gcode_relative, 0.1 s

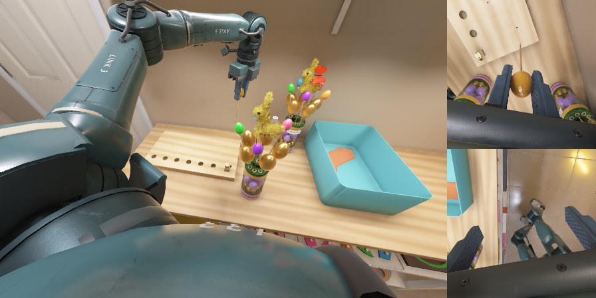R 409 -378 484, -1 0 -100, -70 -72 1, 110. L 573 330 329, 2 11 -99, 99 -17 0, 25. Base. Head 37 46. Camera 94 49 599, 56 42 -72, 60 -80 0

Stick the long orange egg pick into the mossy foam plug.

T2 G91 G1 X-0.9 Y-23.5 Z6.2 A0.6 B-0.4 C0.0 S21.2
